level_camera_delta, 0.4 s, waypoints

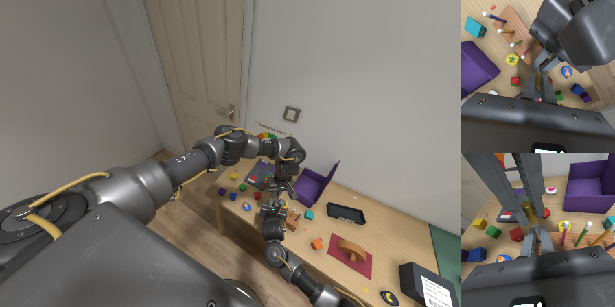R 214 720 382, 26 50 83, 95 0 -30, 11. L 215 661 384, 0 100 0, -100 0 -7, 12. Base. Camera 827, 0 70 71, 100 0 0

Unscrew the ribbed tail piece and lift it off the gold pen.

R499502499500499499495 L500499500501399500494 B500500500
